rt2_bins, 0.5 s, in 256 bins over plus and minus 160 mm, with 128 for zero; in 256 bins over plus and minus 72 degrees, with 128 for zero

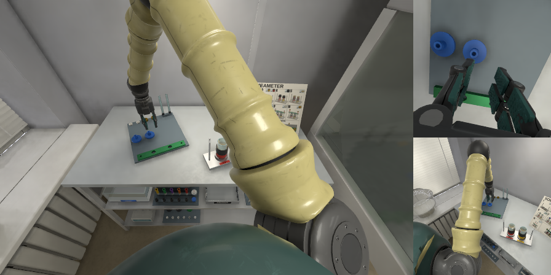R 834 -239 126, 0 0 -100, -31 -95 0, 36. Head -39 45. Camera 114 -51 706, 55 -44 -71, -63 -78 0

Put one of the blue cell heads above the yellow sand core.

0 148 139 106 128 128 128 172 128 128
